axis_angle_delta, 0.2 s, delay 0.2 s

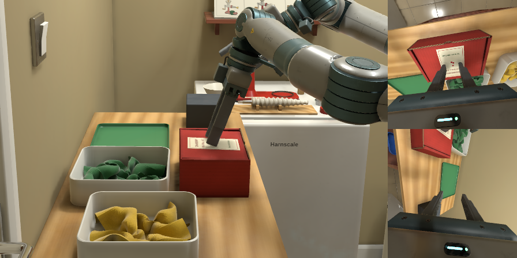R 590 -379 218, 80 -11 -59, 59 -8 81, 60. L 679 -150 101, 33 -4 -94, 13 99 0, 40. Base. Camera 936 1189 544, -15 -94 -30, -99 15 1

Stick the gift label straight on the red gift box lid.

right position: 0.0 0.0 0.1
left position: 0.2 0.0 -0.5; rotation: -0.72 -0.57 -0.38 0.3
base: 0.0 0.0 0.0
